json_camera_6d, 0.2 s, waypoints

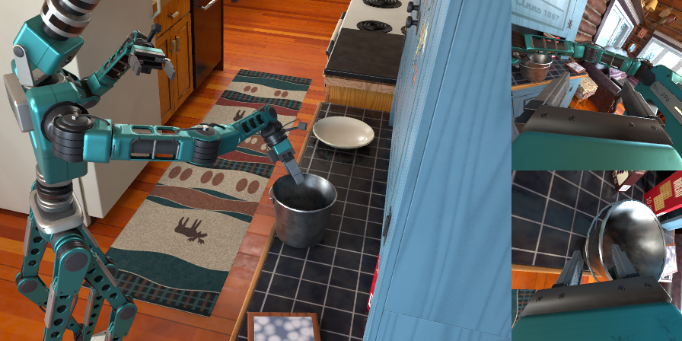R 126 24 1566, 48 87 8, 9 4 -100, 54. L -296 -290 1548, 39 59 -71, -86 -4 -51, 94. Camera 1035, 4 -82 -57
{"right": {"position": [0.126, 0.024, 1.566], "rotation": [0.873, -0.485, 0.059, 0.090, 0.042, -0.995], "gripper": 0.054}, "left": {"position": [-0.296, -0.290, 1.548], "rotation": [0.329, -0.807, -0.491, -0.862, -0.045, -0.505], "gripper": 0.094}}

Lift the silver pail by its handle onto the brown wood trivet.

{"right": {"position": [0.130, 0.031, 1.562], "rotation": [0.872, -0.487, 0.058, 0.090, 0.043, -0.995], "gripper": 0.054}, "left": {"position": [-0.296, -0.290, 1.548], "rotation": [0.329, -0.807, -0.491, -0.862, -0.045, -0.505], "gripper": 0.094}}
